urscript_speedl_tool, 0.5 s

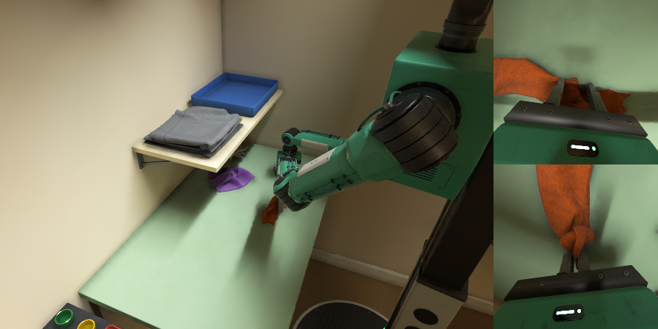R 216 928 1284, 0 100 0, -100 0 0, 8. L 174 936 1060, 0 100 2, -38 2 -93, 45. Base. Camera 953, 1 56 83, 100 -2 0

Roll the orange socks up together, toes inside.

speedl(in_tool([0.000, 0.000, 0.000, 0.00, 0.00, 0.00]), a=5) # right
rq_move(240) # right
speedl(in_tool([-0.001, 0.001, 0.000, 0.00, 0.00, 0.00]), a=5) # left
rq_move(169) # left
set_base([0.000, 0.000, 0.000])
